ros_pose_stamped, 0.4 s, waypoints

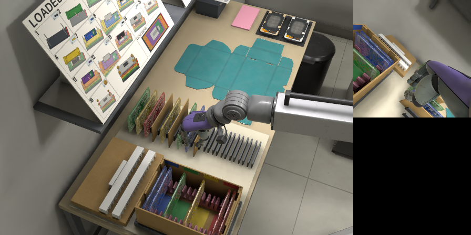R 760 334 145, 2 0 -100, 92 40 1, 16, tips 15 32 123, 23 63 123, 6 63 123, -9 31 78, -18 32 70. Base. Camera 292 946 1205, 42 -48 -77, -76 -65 0
pose: {position: {x: 0.7599, y: 0.3340, z: 0.1448}, orientation: {x: 0.548, y: 0.837, z: 0.004, w: 0.006}}
gripper: {position: 0.0163}
thumb: {thumb_x: 0.0154, thumb_y: 0.0315, thumb_z: 0.1225}
index: {index_x: 0.0232, index_y: 0.0628, index_z: 0.1228}
middle: {middle_x: 0.0063, middle_y: 0.0628, middle_z: 0.1232}
ring: {ring_x: -0.0087, ring_y: 0.0313, ring_z: 0.0782}
little: {little_x: -0.0180, little_y: 0.0323, little_z: 0.0698}
base: {forward: 0.0000, left: 0.0000, turn_left: 0.000}

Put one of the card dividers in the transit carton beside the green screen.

pose: {position: {x: 0.8030, y: 0.2190, z: 0.1195}, orientation: {x: 0.575, y: 0.818, z: 0.003, w: 0.000}}
thumb: {thumb_x: 0.0155, thumb_y: 0.0315, thumb_z: 0.1225}
index: {index_x: 0.0232, index_y: 0.0627, index_z: 0.1228}
middle: {middle_x: 0.0062, middle_y: 0.0629, middle_z: 0.1237}
ring: {ring_x: -0.0087, ring_y: 0.0311, ring_z: 0.0775}
little: {little_x: -0.0176, little_y: 0.0329, little_z: 0.0706}
base: {forward: -0.0001, left: -0.0001, turn_left: 0.000}
